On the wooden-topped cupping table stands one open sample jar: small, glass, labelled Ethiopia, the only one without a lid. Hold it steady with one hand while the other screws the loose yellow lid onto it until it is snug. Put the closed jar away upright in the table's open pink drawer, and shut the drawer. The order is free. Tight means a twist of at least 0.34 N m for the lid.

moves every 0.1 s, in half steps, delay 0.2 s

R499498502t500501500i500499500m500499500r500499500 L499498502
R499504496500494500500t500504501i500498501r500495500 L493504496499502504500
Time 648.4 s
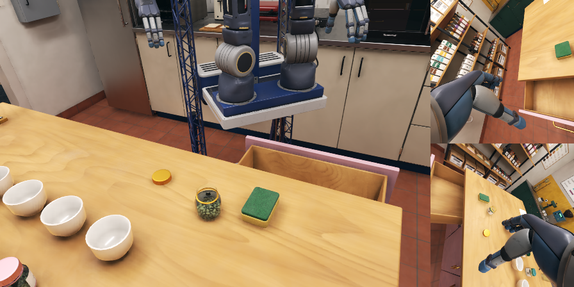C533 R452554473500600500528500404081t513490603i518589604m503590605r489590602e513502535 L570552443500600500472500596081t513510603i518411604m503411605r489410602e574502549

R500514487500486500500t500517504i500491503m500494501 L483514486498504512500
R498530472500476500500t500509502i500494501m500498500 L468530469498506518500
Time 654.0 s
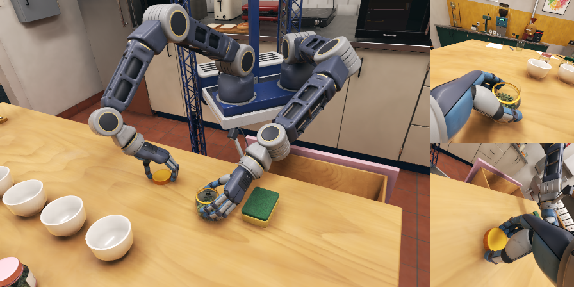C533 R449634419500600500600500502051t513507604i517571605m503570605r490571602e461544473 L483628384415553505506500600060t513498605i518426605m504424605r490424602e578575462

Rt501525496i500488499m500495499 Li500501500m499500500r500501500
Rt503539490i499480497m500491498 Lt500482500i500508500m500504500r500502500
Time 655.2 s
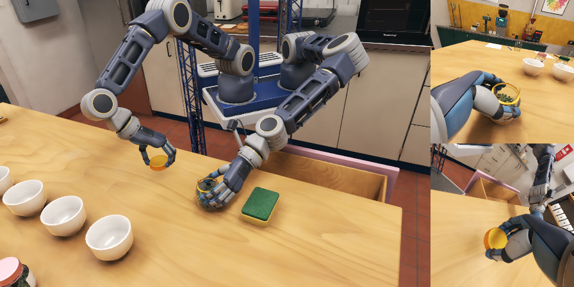C533 R450617419500600500599500514046t513511605i518569605m503570605r489563602e464538475 L483625395415553505506500600053t514493605i518430606m503426605r489427602e587573463

R571472461500466500500 L502506534
R578490458500468500500 L501508517
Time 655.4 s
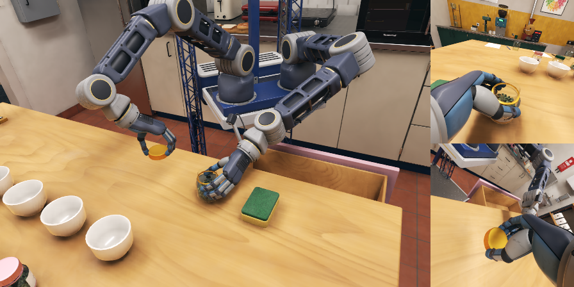C533 R454609416500600500597500526046t513511605i518569605m503570605r489563602e467538473 L483626401415553505506500600053t514493605i518430606m503426605r489427602e591574464

R574508458500468500500 L500508508
R563524465500468500500
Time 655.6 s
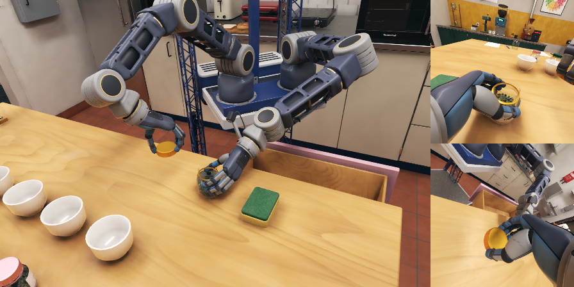C533 R462607412500600500593500538046t513511605i518569605m503570605r489563602e471539469 L483627404415553505506500600053t514493605i518430606m503426605r489427602e592575464

R543530478500472500500
R519528491500480500500
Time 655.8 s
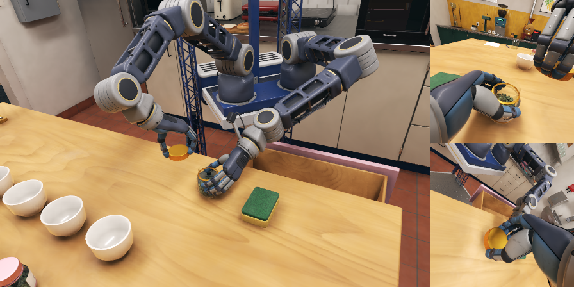C533 R469609407500600500587500549046t513511605i518569605m503570605r489563602e474543465 L483627404415553505506500600053t514493605i518430606m503426605r489427602e592576464

R504518499500488500500
hold
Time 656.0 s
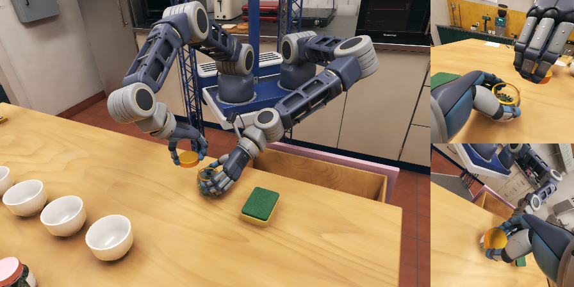C533 R473612405500600500582500557046t513511605i518569605m503570605r489563602e476545462 L483627404415553505506500600053t514493605i518430606m503426605r489427602e592575464

hold
L501496503
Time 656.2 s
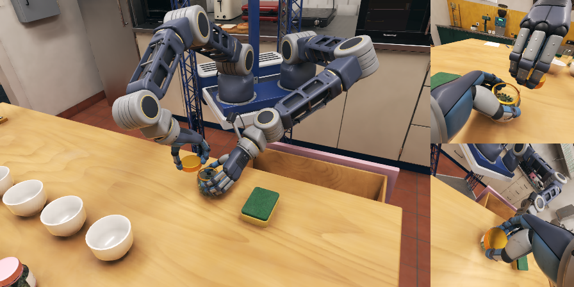C533 R473614405500600500580500560046t513511605i518569605m503570605r489563602e476546462 L483627404415553505506500600053t514493605i518430606m504426605r489427602e592575464

hold
hold
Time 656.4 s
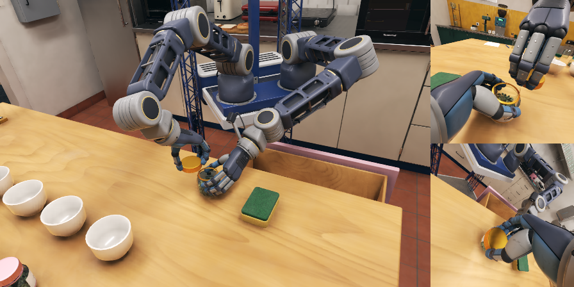C533 R473614405500600500580500560046t513511605i518569605m503570605r489563602e476546462 L483627404415553505506500600053t514493605i518430606m504426605r489427602e592575464

hold
R501498503
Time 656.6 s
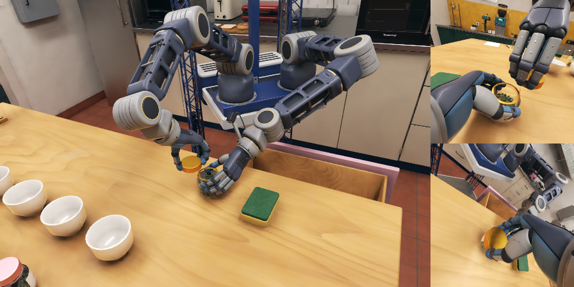C533 R473614405500600500580500559046t513511605i518569605m503570605r489563602e476546462 L483627404415553505506500600054t514494605i518430605m503426605r489427602e592575464

L499498502t499478497i499513498m500508499r501504500
L499500502t500498500i500501500m500501500r500501500
Lt500502500i500498500m500498500r500498500
Rt502538487m500486497 Lt500503500i500496500m500496500r500496500
Lt500509499i500491500m500491500r500490500
Lt499512499i500487500m500488500r500490500
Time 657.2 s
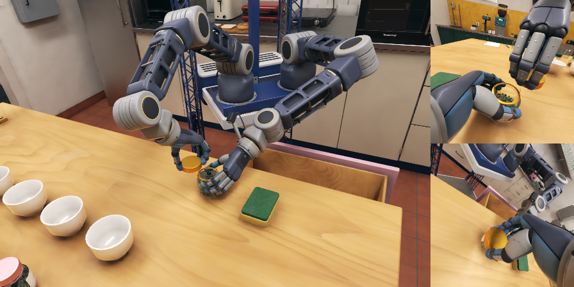C533 R473614405500600500580500560046t513511605i518569605m503570605r489563602e476546462 L483627404415553505506500600057t514497605i518428605m503425605r489426602e592576464

Lt499507500i500492500m500494500r500495500
Lt499501500m500500499
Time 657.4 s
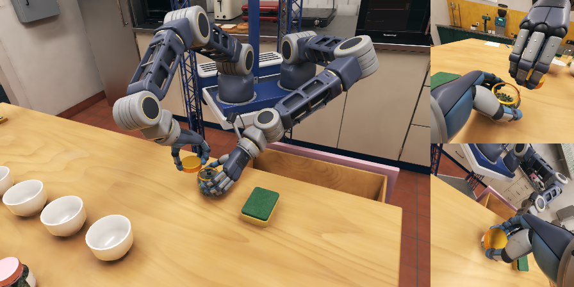C533 R473614405500600500580500559046t513511605i518569605m503570605r489563602e476546462 L483628404415553505506500600067t514501604i518423606m503419606r489420603e592576464

L499500502501500504500m500503500
L501502503500500513500m500502500
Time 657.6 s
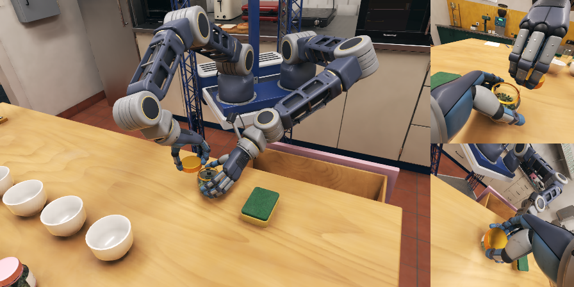C533 R473614405500600500580500559046t513511604i518569605m503570605r489563602e476546462 L483628404415553505506500600079t513507604i518417606m503415606r489416602e592576464

L501506503502500521500
L502508501503500530500
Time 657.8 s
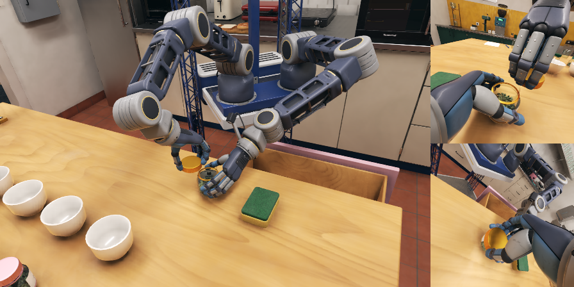C533 R473614405500600500580500560046t513511604i518569605m503570605r489563602e476546462 L483628404414551505506500600075t513505604i518417606m503417605r489417602e594580463

L502508501501500532500
L504504501500500525500
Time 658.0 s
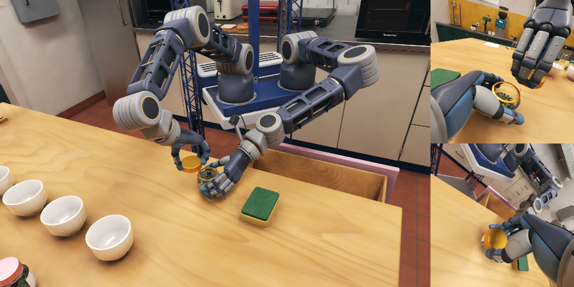C533 R473614405500600500580500560046t513511604i518569605m503570605r489563602e476546462 L483629404410543506506500600075t513505604i518417606m503417605r489417602e597591463

L501500503501500517500
hold
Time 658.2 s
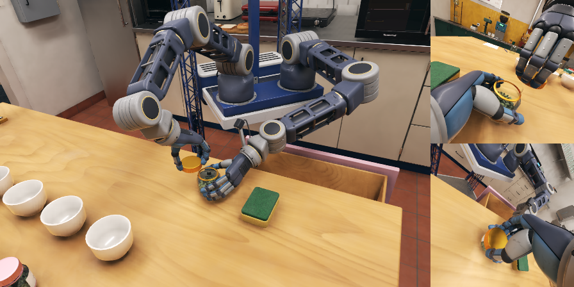C533 R473614405500600500580500559046t513511604i518569605m503570605r489563602e476546462 L483629404406533506506500600075t513505604i518417606m503417605r489417602e600601464

hold
Rt501538488
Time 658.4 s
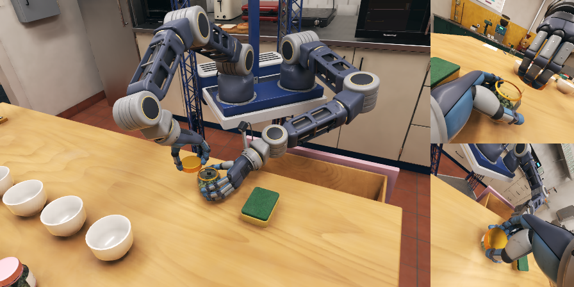C533 R473614405500600500580500559046t513511604i518569605m503570605r489563602e476546462 L483629404404528506506500600075t513505604i518417606m503417605r489417602e600605465

hold
R501498503 Lt500494500i500504500m500505500r500504500
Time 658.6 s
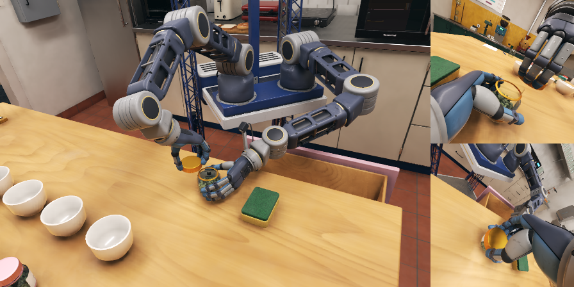C533 R473614405500600500580500560046t513511604i518569605m503570605r489563602e476546462 L483629404404528506506500600075t513505604i518417606m503417605r489417602e600605465

R508496502
R514496502 Li500504500m500505500r500504500
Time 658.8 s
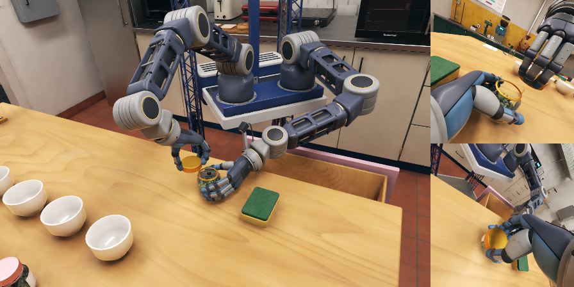C533 R473614405500600500580500560046t512511605i518569605m503570605r489563602e476546462 L483629404404528506506500600074t513504604i518417606m503417605r489417602e600605465

R523496501 Lt500495500i500504500m500505500r500504500
R527496500 Lt500495500m500505500r500504500
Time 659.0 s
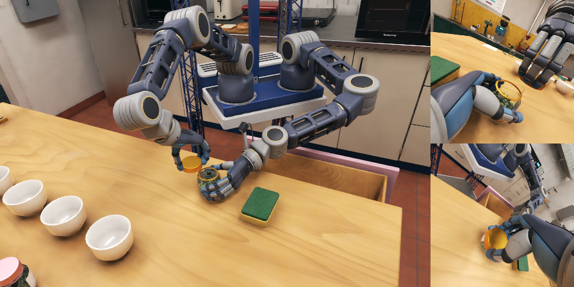C533 R474614405500600500580500559046t512511605i518569605m503570605r489563602e476545462 L483629404404528506506500600066t513499604i518421606m503421605r489420602e600605465

R529496501 Lt500495500i500504500m500505500r500504500
R525498501 Lt499500500i500503500m500505500r500504500
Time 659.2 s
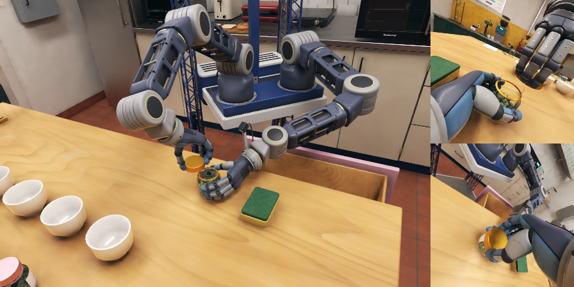C533 R477614405500600500580500560046t512511605i518569605m503570605r489563602e478545462 L483629404404528506506500600061t513497604i518423606m503424605r489423602e600605465

R523500501 Li500503500m500500499r500500499
R518500502 Li500503500m500499500r500499500
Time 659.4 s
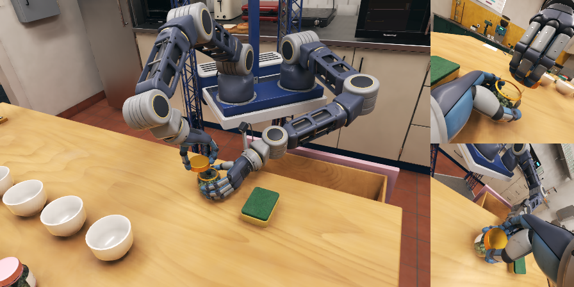C533 R480614405500600500580500560046t512511604i518569605m503570605r489563602e479544462 L483629404404528506506500600058t513496604i518425606m503426605r489424602e600605465

R512500502 Lt500499500i500504500
R506498502 Lt500498500i500499500m500501500r500501500
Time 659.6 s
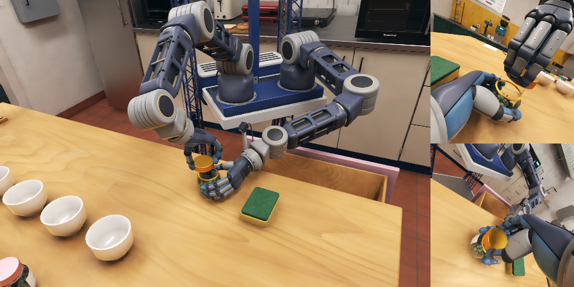C533 R482614405500600500580500559046t512511604i518569605m503570605r489563602e480543462 L483629404404528506506500600059t513498604i518427606m503426605r489425602e600605465

Lt501485500i499506500m500505500
R501498503 Lt502470497i499514499m500509499r500504500
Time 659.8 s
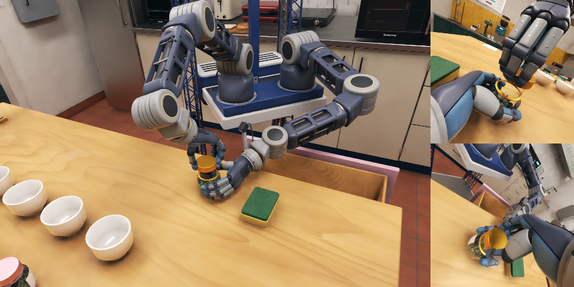C533 R483614405500600500580500560046t512511604i518569605m503570605r489563602e480543462 L483629404404528506506500600059t513498604i518427606m503425605r489424602e600605465

Lt503460491i499522497m500512498r500506500
Li500522497m500512498r500507500
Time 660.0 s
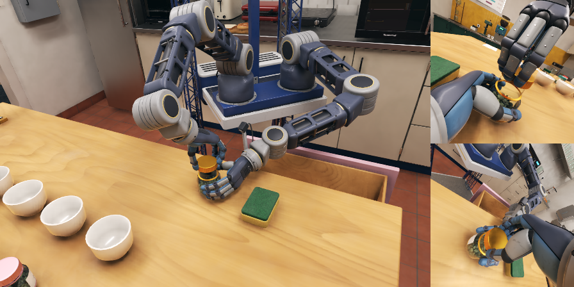C533 R483614405500600500580500560046t512511604i518569605m503570605r489563602e480543462 L483629404404528506506500600056t513495604i518428606m503426605r489425602e600605465

R501500503 Lt502463490i500525495m500515497
R502506501 Lt501464491i500525496r501507500
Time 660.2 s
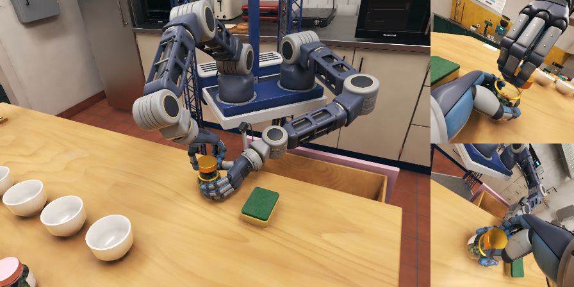C533 R483614405500600500580500560046t512511604i518569605m503570605r489563602e480543462 L483629404404528506506500600053t514492604i517427606m503426605r489425602e600605465

R502512501
R502514501 Lt500463491
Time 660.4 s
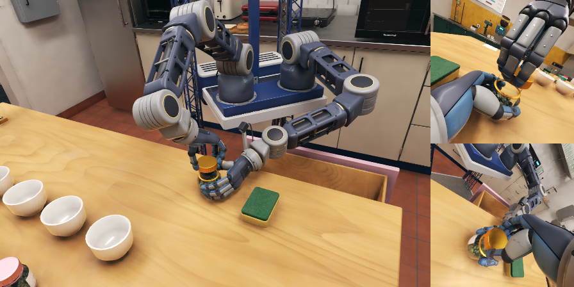C533 R483614405500600500580500559046t512511604i518569605m503570605r489563602e480543462 L483629404404528506506500600053t514492604i518428605m503427605r489425602e600605465

R501512503
R499510502
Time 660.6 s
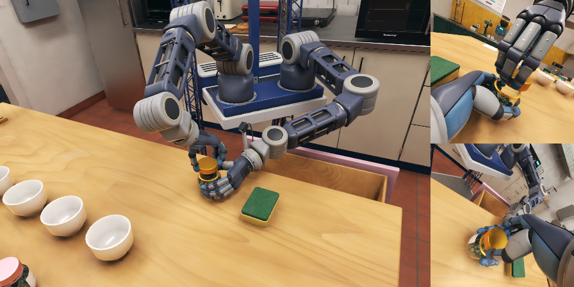C533 R483616404500600500580500560046t512511604i518569605m503570605r489563602e480544461 L483629404404528506506500600053t514493604i519428606m503427605r489426602e600605465

R499512502
R499512502
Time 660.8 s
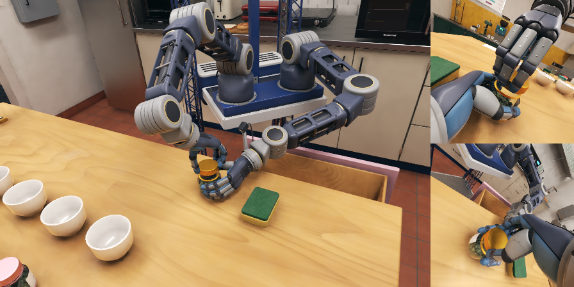C533 R483617404500600500580500559046t512511604i518569605m503570605r489563602e480544461 L483629404404528506506500600052t514493604i519428606m503427605r489425602e600605465

R501510503500518500500
R501502504500558500500
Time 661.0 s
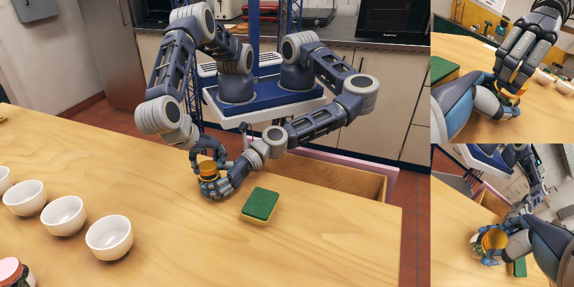C533 R483618404500600500580500559045t512511604i518568605m503569605r489563602e480545461 L483629404404528506506500600053t513493604i519428606m503427605r489425602e600605465

R501502504500592500500
R501502504500606500500
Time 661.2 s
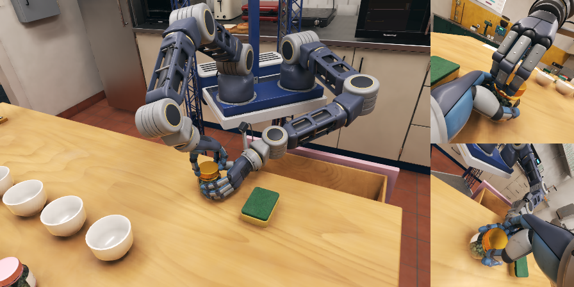C533 R484619404500600500586500551045t511511604i518568605m503570605r489563602e478542463 L483629404404528506506500600052t512493604i519428606m503427605r490425602e600605465

R503502503499608502500
R503502503499606502500
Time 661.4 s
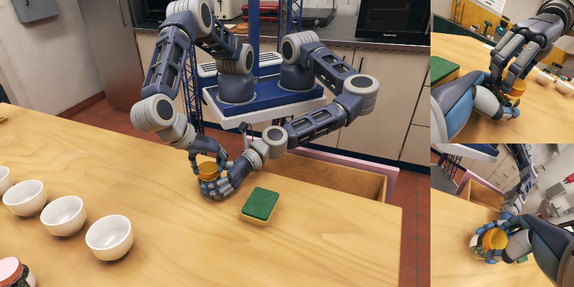C533 R484619404501600500599499517046t511511604i519568605m503570605r489563602e477536469 L483629404404528506506500600052t512493604i519428606m503427605r490425602e600605465

R501502503500606500500e530440551
R501502503500608500500t505538487i498477495m501486497r502496500
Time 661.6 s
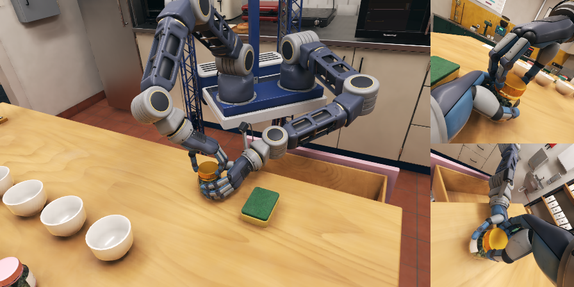C533 R484619404500600500598500478046t511511604i519568605m503570605r489563602e479529475 L483629404404528506506500600052t512493604i519428606m503427605r490425602e600605465

R501502503499608502500
R501502503500606500500
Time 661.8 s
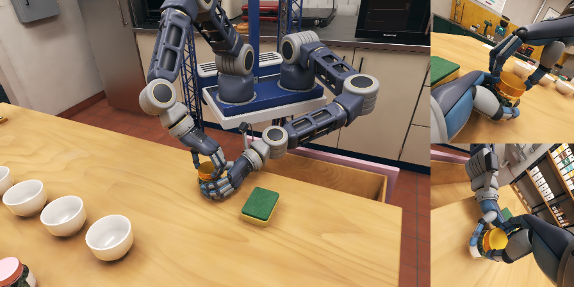C533 R484619404501600500582499443046t511511604i519568605m503570605r489563602e483523480 L483629404404528506506500600052t512493604i519428606m503427605r490425602e600605465

R501502503500604500500
R501502503502600501500
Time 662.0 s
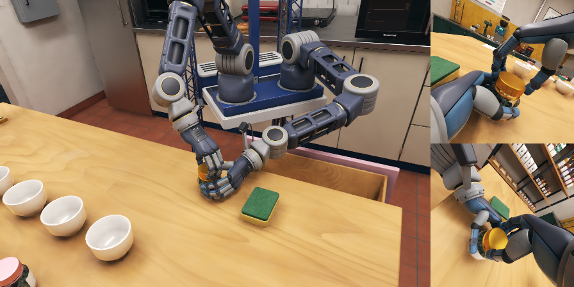C533 R485619404500600499554500416046t512511604i518568605m503570605r490563602e487519485 L483629404404528506506500600052t512493604i519428606m503427605r490425602e600605465

R501502503502590501500
R501502504500568500500
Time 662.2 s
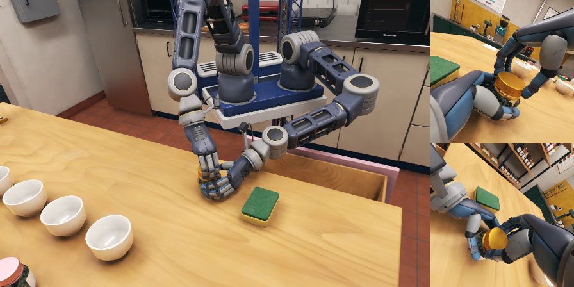C533 R485619404500600500520500402046t512511604i518569605m503570605r490563602e492516487 L483629404404528506506500600052t512493604i519428606m503427605r490425602e600605465

R501502504500550500500
R501504504502540501500
